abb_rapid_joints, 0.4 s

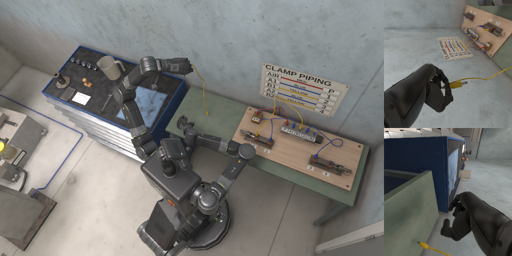R joints 86 0 -82 117 36 -65 -6, 347 224 116, 74 27 -62, -35 94 0, 12, tips 17 28 106, 18 66 108, 7 43 74, -10 41 66, -22 39 59. L joints 153 45 -86 84 107 -82 -39, 452 222 532, 72 26 -64, -34 94 0, 0, tips 18 -38 106, 20 -52 108, 7 -45 63, -10 -43 55, -22 -42 51. Torso joints 233. Base. Camera -91 -534 1594, 25 42 -87, 66 -73 -16
T_ROB_R: MoveAbsJ [86.5,-0.5,-82.2,117.0,35.8,-64.7,-5.6], vmax, fine, tool0;
T_ROB_R: g_MoveTo 12.0;
T_ROB_R: Set_thumb [17.0,27.8,106.3];
T_ROB_R: Set_index [17.7,66.1,107.8];
T_ROB_R: Set_middle [6.6,43.5,74.0];
T_ROB_R: Set_ring [-10.0,40.5,66.1];
T_ROB_R: Set_little [-21.7,39.1,59.4];
T_ROB_L: MoveAbsJ [153.3,45.2,-86.3,83.7,106.5,-81.6,-38.8], vmax, fine, tool0;
T_ROB_L: g_MoveTo 0.0;
T_ROB_L: Set_thumb [17.6,-38.2,106.2];
T_ROB_L: Set_index [19.5,-51.5,108.4];
T_ROB_L: Set_middle [6.6,-45.3,62.6];
T_ROB_L: Set_ring [-10.1,-43.0,55.4];
T_ROB_L: Set_little [-22.0,-41.8,50.7];
Set_torso [233.2];
Set_base [0.0,0.0,0.0];

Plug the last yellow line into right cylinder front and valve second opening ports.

T_ROB_R: g_MoveTo 12.1;
T_ROB_R: Set_thumb [17.0,28.0,106.3];
T_ROB_R: Set_index [17.6,65.8,107.7];
T_ROB_R: Set_middle [6.6,43.5,74.1];
T_ROB_R: Set_ring [-10.0,40.6,65.7];
T_ROB_R: Set_little [-21.5,39.1,59.4];
T_ROB_L: Set_thumb [18.8,-49.5,100.0];
T_ROB_L: Set_index [21.7,-40.9,100.8];
T_ROB_L: Set_middle [6.6,-45.4,62.3];
T_ROB_L: Set_ring [-10.1,-42.7,55.4];
T_ROB_L: Set_little [-21.3,-41.2,50.5];
Set_base [0.1,0.0,0.0];
